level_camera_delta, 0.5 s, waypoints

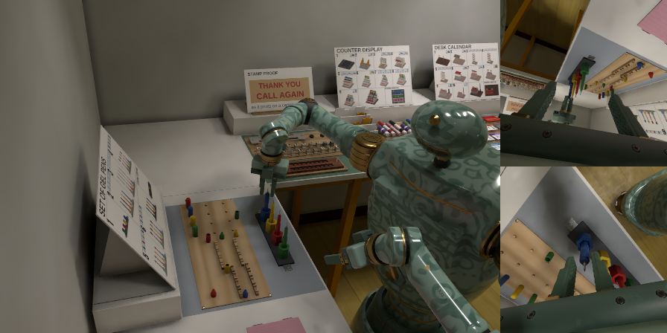R 97 783 1112, -1 100 1, 97 1 -25, 24. L 266 704 750, -34 71 62, -88 0 -48, 80. Base. Camera 901, 3 53 85, 100 -5 0

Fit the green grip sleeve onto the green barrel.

R467458500500493499500 L500500500 B500500500
